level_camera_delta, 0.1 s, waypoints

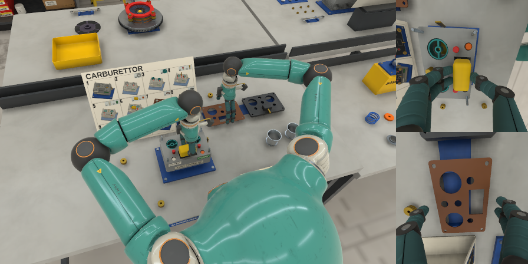R 167 885 799, 0 100 0, 30 0 -95, 126, tips 0 -72 145, 12 71 146, -12 71 147. L 11 796 528, 0 100 1, 29 1 -96, 28, tips 0 22 146, 12 -23 147, -12 -23 147. Base. Camera 932, 5 80 60, 100 -6 0

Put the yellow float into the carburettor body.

R500500500500499500499t500500501i500500500m500500500 L500505500500500501486t500494498i500506499m500506499 B500500500
